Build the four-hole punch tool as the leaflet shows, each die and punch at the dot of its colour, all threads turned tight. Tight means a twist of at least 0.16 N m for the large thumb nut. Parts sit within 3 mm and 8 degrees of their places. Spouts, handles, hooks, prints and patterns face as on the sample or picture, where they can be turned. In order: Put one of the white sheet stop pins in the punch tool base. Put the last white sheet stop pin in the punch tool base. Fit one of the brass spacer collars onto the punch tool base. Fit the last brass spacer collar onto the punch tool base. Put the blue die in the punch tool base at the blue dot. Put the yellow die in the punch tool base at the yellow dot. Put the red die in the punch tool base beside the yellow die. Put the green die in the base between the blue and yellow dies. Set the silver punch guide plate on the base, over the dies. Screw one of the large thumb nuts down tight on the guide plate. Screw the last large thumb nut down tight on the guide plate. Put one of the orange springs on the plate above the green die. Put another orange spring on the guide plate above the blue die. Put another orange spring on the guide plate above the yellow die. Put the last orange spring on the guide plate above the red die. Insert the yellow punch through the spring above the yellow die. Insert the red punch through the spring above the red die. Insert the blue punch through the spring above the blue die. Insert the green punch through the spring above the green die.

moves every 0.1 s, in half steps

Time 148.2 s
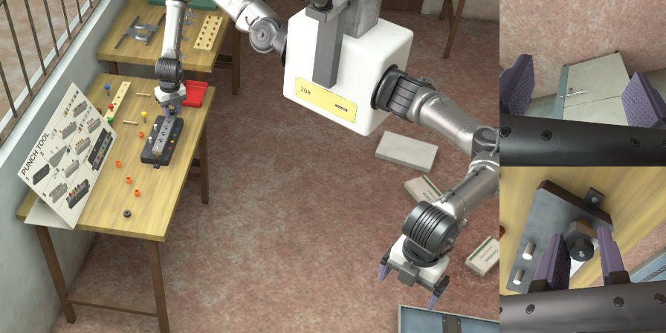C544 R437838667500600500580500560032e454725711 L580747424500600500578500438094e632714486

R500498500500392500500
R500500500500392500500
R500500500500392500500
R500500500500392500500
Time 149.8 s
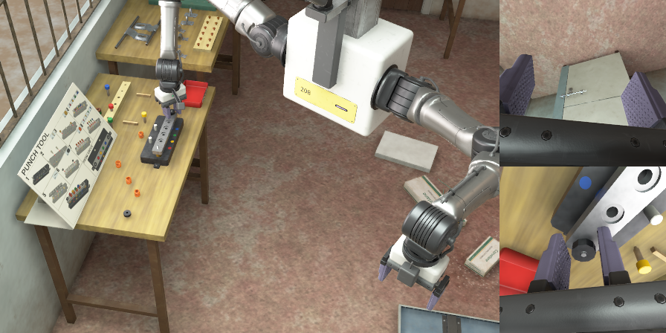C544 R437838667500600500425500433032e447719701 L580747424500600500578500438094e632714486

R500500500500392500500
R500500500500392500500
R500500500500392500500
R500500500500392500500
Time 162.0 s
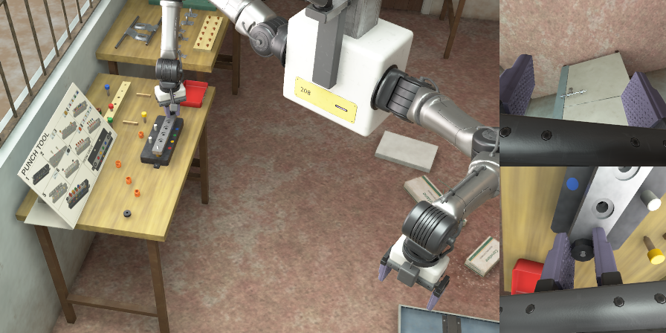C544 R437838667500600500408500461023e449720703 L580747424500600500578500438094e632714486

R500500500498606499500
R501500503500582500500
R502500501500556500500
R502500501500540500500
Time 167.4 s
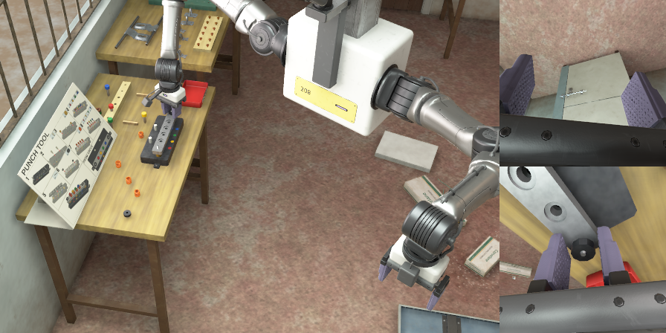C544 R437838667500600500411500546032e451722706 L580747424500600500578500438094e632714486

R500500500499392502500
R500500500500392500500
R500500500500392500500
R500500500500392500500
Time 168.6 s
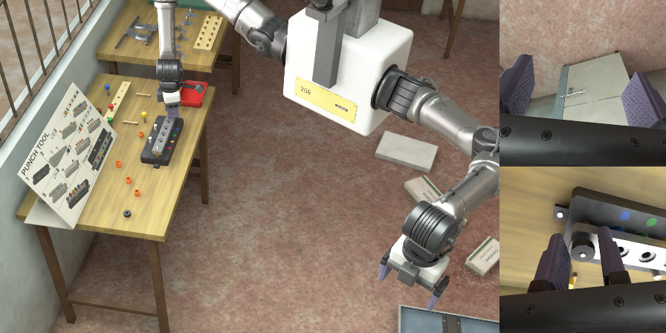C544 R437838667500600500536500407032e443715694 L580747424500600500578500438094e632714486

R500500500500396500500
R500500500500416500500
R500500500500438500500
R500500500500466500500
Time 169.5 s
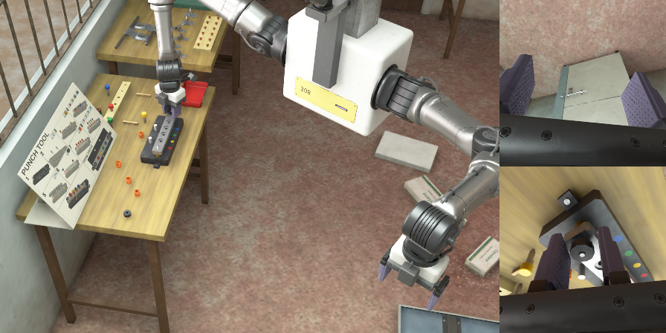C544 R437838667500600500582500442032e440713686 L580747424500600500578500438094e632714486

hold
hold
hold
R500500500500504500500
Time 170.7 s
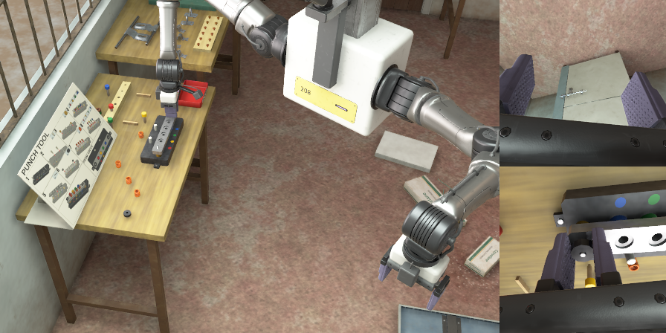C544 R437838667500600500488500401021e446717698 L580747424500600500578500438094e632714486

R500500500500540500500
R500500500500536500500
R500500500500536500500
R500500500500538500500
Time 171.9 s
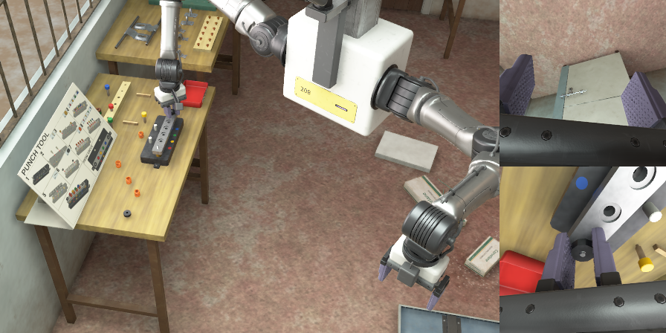C544 R437838667500600500412500452022e448720703 L580747424500600500578500438094e632714486

R501500503500606500500
R502500501500606500500
R502500501500582500500
R500500500500554500500
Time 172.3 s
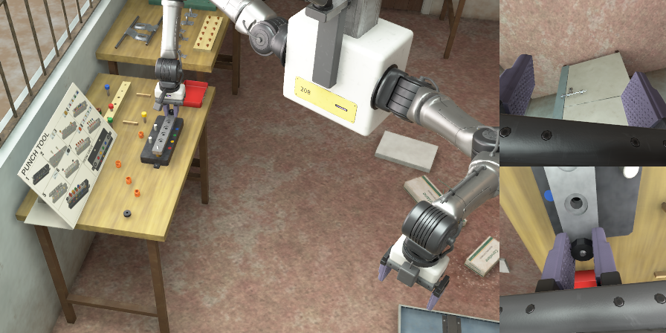C544 R437838667500600500401500512022e450721705 L580747424500600500578500438094e632714486

R502500501500540500500
R500500500500538500500
R500500500500538500500
R500500500500492500500
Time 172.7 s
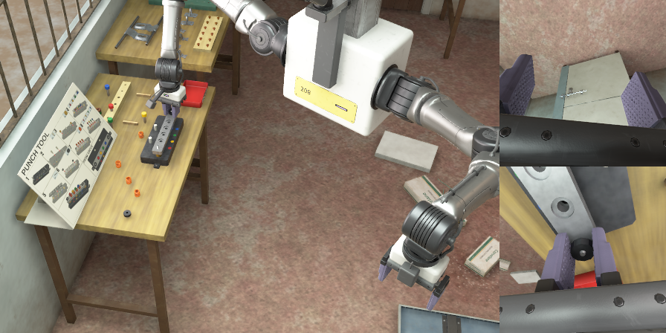C544 R437838667500600500408500538022e451722706 L580747424500600500578500438094e632714486

hold
hold
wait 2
R500500500500506500500
R500500500500512500500
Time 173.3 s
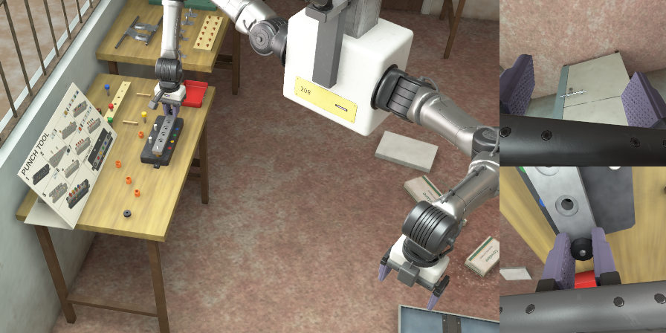C544 R437838667500600500405500531021e450722706 L580747424500600500578500438094e632714486

R500500500500512500500
R500500500500508500500
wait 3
R500500500500504500510
hold
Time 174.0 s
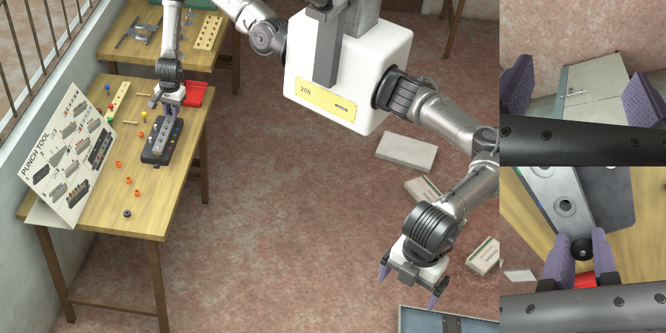C544 R437838667500600500406500534021e451722706 L580747424500600500578500438094e632714486

hold
hold
hold
hold
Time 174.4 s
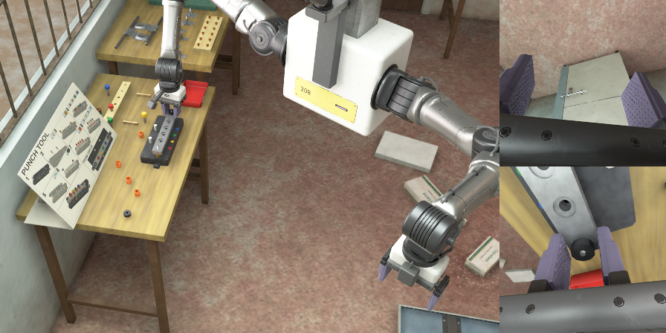C544 R437838667500600500406500535031e451722706 L580747424500600500578500438094e632714486

R500490500
R500472500
R500450500
R500434500
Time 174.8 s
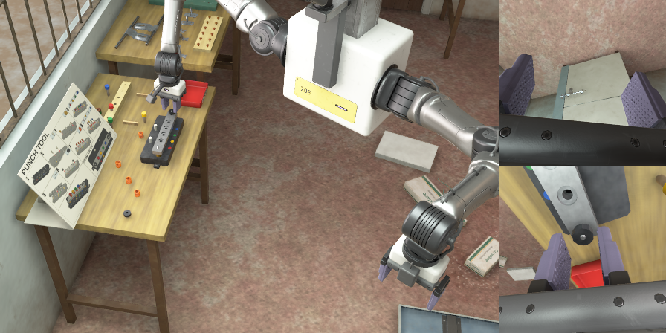C544 R437831667500600500406500535031e453716706 L580747424500600500578500438094e632714486

R500424500
R500422500
R500422500
R500422500
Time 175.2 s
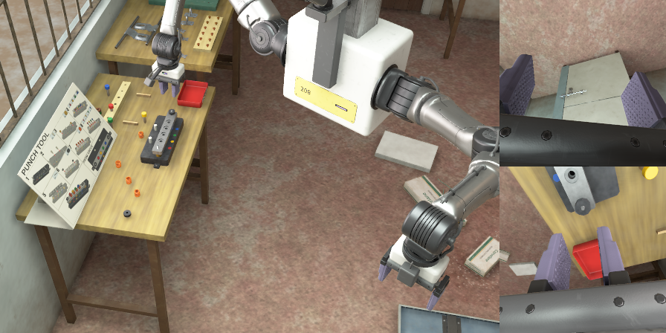C544 R437813667500600500406500535031e461702706 L580747424500600500578500438094e632714486

R500426500500500500507
R500432500
R500450500
R500478500
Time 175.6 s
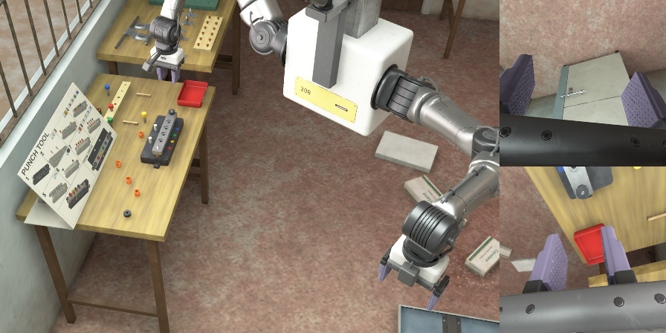C544 R437801667499600500406500535038e471692706 L580747424500600500578500438094e632714486

hold
hold
hold
R500500500
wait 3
R496502498
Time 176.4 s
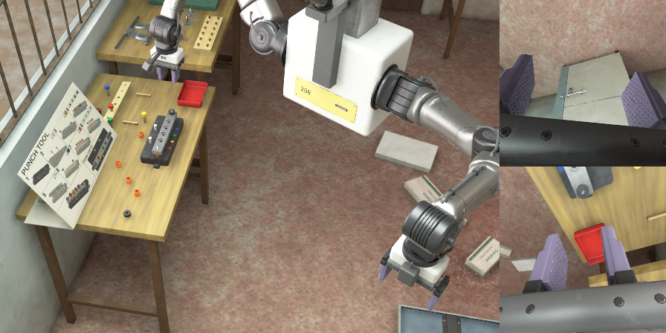C544 R437801667500600500406500535038e471692706 L580747424500600500578500438094e632714486

R493508497e492516507
R488514492498498499500e486526511
R483518490e482532511
R476524485e474540508
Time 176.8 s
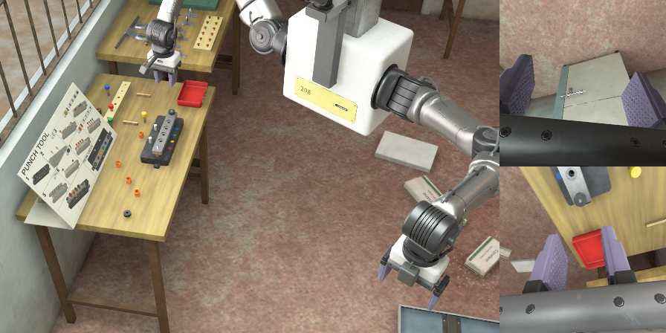C544 R434804665500600499406501535038e468696708 L580747424500600500578500438094e632714486

R472528480498498499500e472548509
R470532475e467558509
R466536469498498499500e463566509
R462542463498498499500e458574505
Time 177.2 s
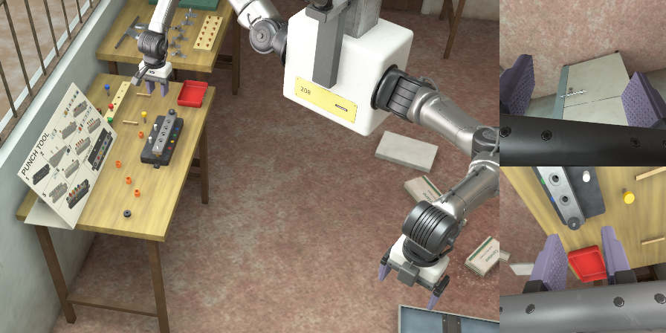C544 R427812659501600498406502533038e461709710 L580746424500600500578500438094e632714486

R459546455496498500500e455580497
R459548446e454584490
R460546439e452590480
R459548431498500499500e454594476
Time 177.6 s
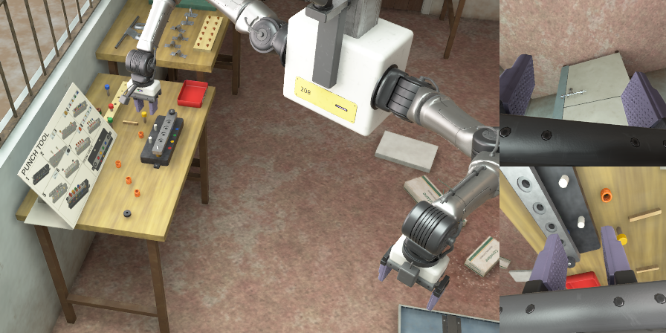C544 R419821649502600496405503532038e451727708 L580747424500600500578500438094e632714486

R461548422e455596468
R464546415
R467542410499498502500
R470540402
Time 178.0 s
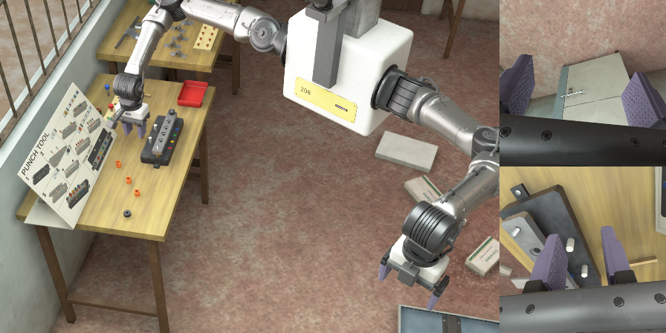C544 R410832628502600495405503532038e441748699 L580747424500600500578500438094e632714486

R475536398499500502500
R482530395e470578422
R488524393e471564414
R492518393502502501500e478564410
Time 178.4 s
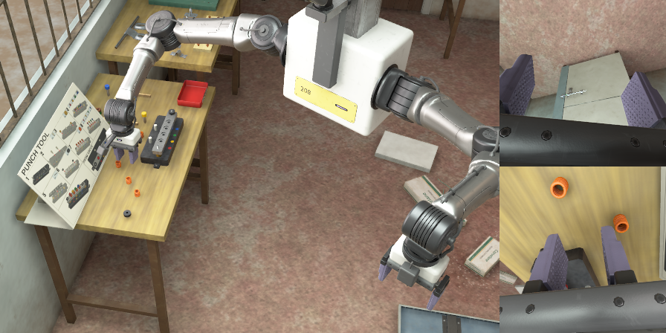C544 R406838605502600495405503532038e434765682 L580747424500600500578500438094e632714486

R496514395
R503510398502500501500
R507504404501500503500
R509500409503500503500
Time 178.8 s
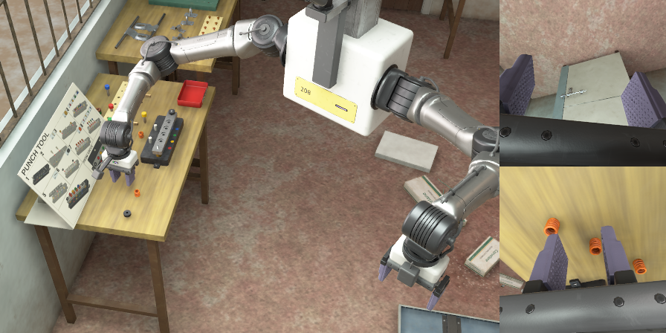C544 R407840583501600497406502533038e432776663 L580747424500600500578500438094e632714486

R512498417
R515496425502500501500e504528429
R514494436503502499500
R514494447
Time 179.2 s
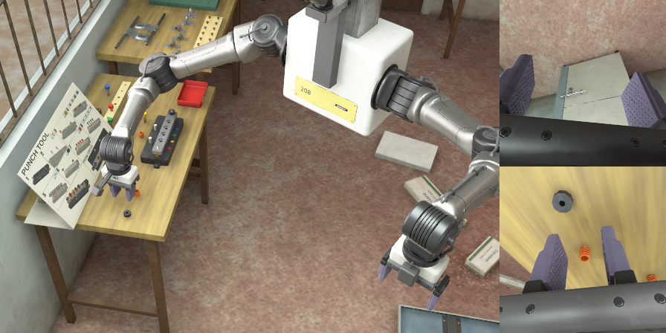C544 R410839568501600499406501534038e432782648 L580747424500600500578500438094e632714486

R511494457502500501500
R509496467
R506498477
R503498488
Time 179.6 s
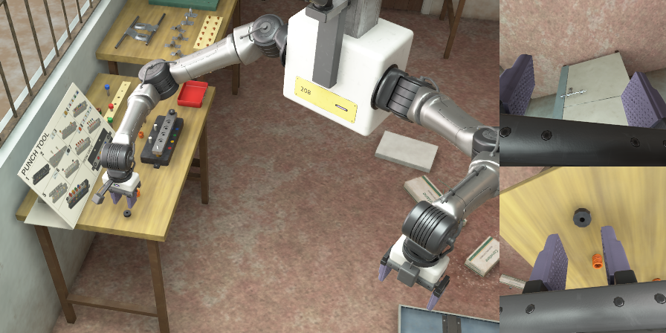C544 R412838561500600500406501533038e433783640 L580747424500600500578500438094e632714486

hold
hold
R501514503
R502532501502500501500
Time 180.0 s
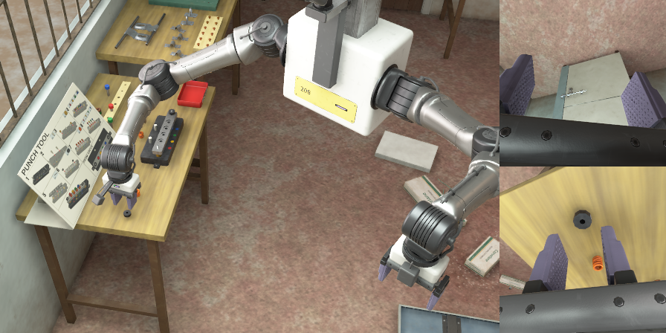C544 R411840562500600500406500533038e433783640 L580747424500600500578500438094e632714486

R502548501
R500554500499500502500
R499550502
R502538501
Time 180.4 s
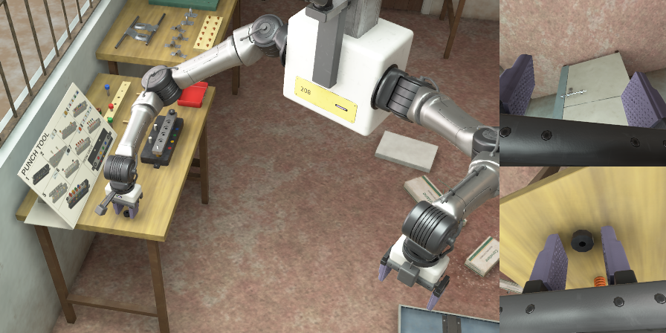C544 R412851562500600500406500533038e435787638 L580747424500600500578500438094e632714486

R500520500
hold
hold
R500498500500500500462
hold
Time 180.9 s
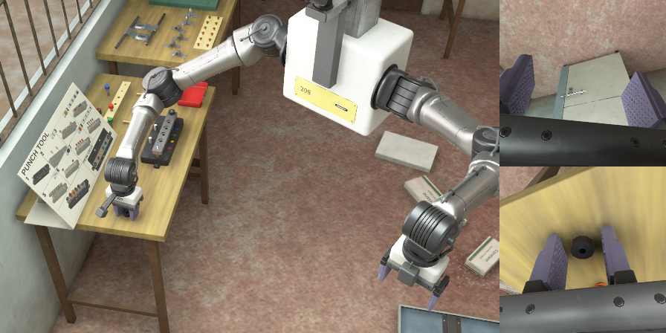C544 R412852562500600500406500533038e436788638 L580747424500600500578500438094e632714486

R500500500
hold
hold
hold
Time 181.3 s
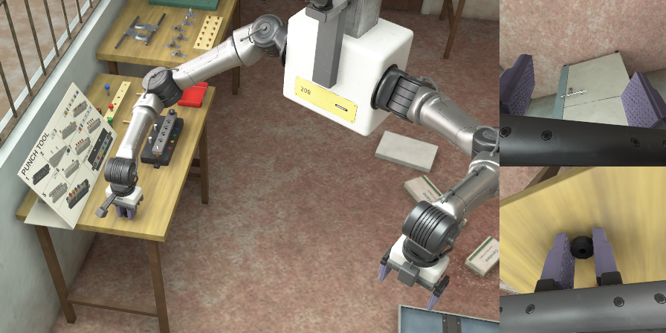C544 R412852562500600500406500533022e435788638 L580747424500600500578500438094e632714486

hold
hold
R500498500
R500486500
R501472503
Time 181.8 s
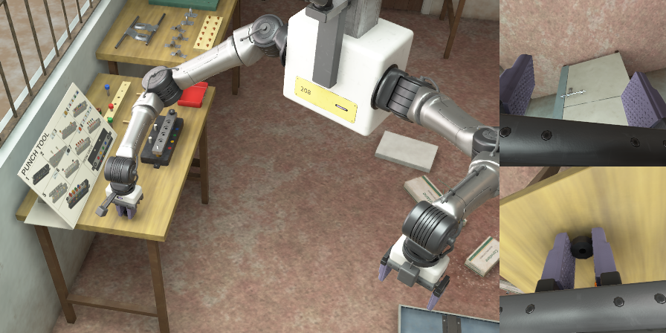C544 R412850562499600500406500533022e435788638 L580747424500600500578500438094e632714486

R506464520
R513462543
R519464568
R524464586
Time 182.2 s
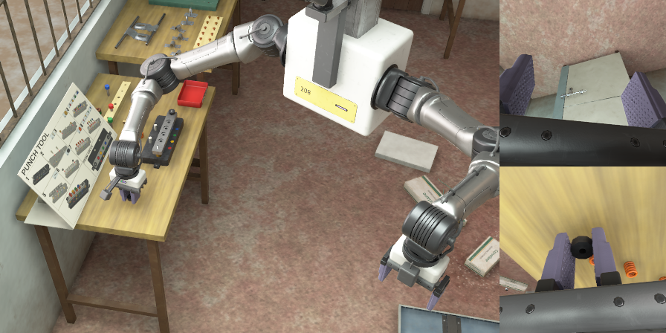C544 R415842572499600500406499533022e433784649 L580747424500600500578500438094e632714486

R527466594
R527470594
R528472597
R528472597
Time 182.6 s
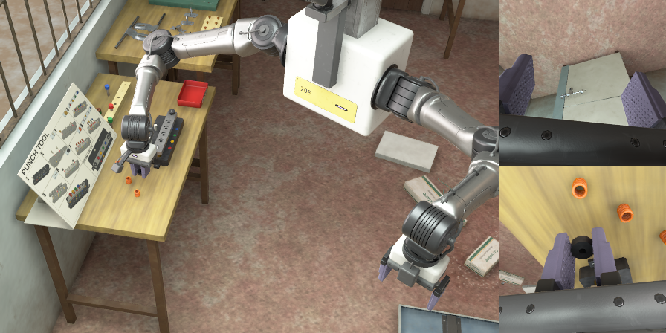C544 R421835593499600500406499533022e433775670 L580746424500600500578500438094e632714486

R528476597
R528478597
R527482594
R525484589
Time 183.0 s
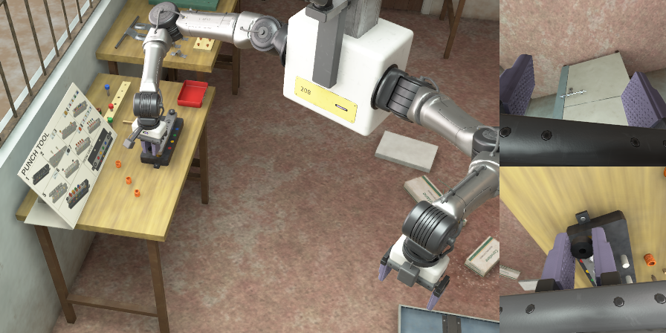C544 R427831614499600500406499533022e437761689 L580747424500600500578500438094e632714486

R521492569
R514500546
R506504520
R502508505
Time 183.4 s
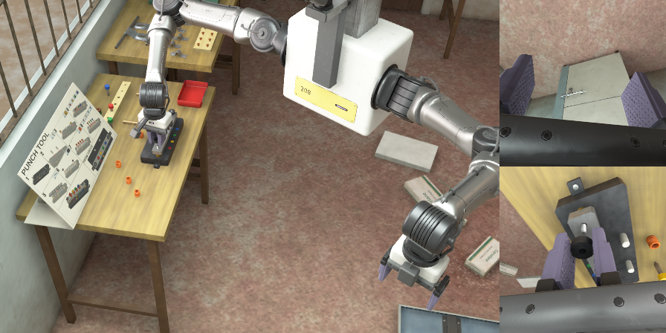C544 R430831622500600500406500533022e440752697 L580747424500600500578500438094e632714486

R497508501
R498506499
R500504500
R500504500
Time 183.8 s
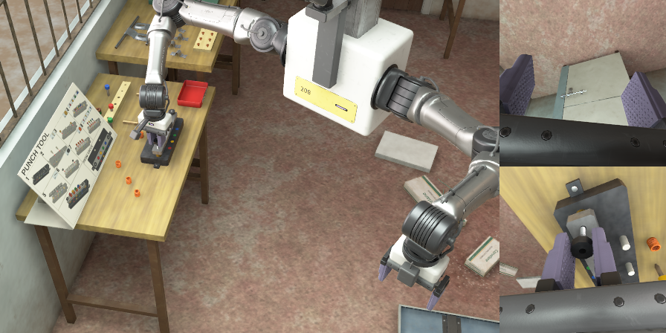C544 R429832622500600500406500533022e440753696 L580747424500600500578500438094e632714486

hold
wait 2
R500502500
R500506500
R500508500
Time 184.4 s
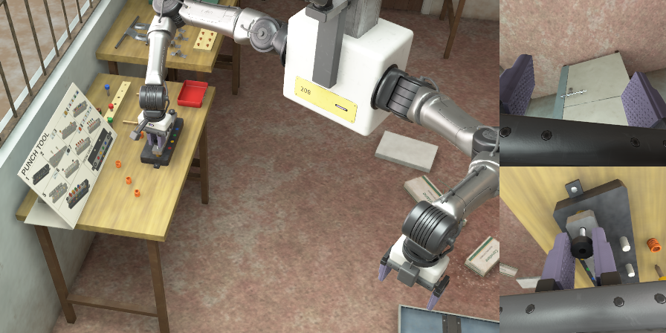C544 R429833622500600500406500533022e440753696 L580747424500600500578500438094e632714486

R501508498
R500506500
R500508500
R500514500
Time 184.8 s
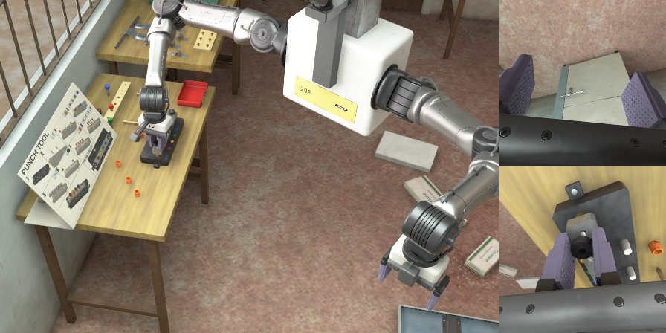C544 R429834622500600500406500533022e440754696 L580747424500600500578500438094e632714486

R500518500
R500512500
hold
hold
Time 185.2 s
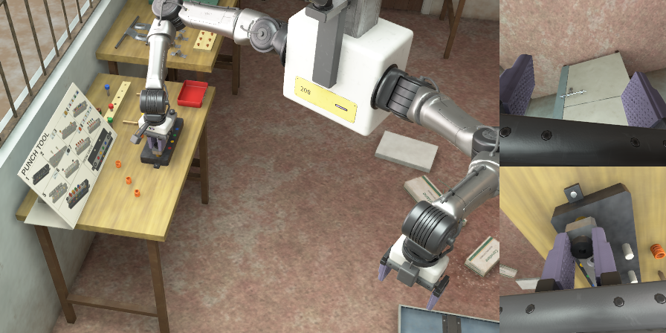C544 R429837622500600500406500533022e439755695 L580747424500600500578500438094e632714486

R500502500500520500500
R500502500500544500500
R500500500500570500500
R500500500500590500500
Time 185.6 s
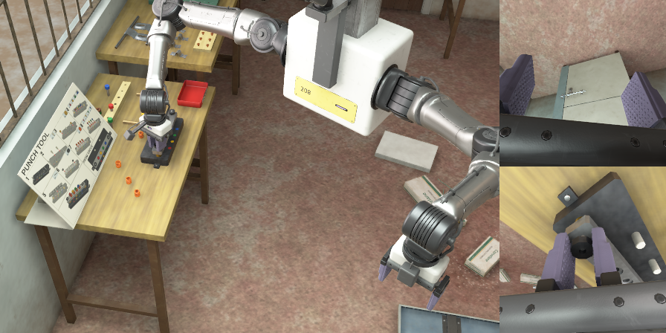C544 R429837622500600500420500560022e439755695 L580747424500600500578500438094e632714486

R500500500500598500500
R500500500500598500500
R500500500500598500500
R500500500500598500500
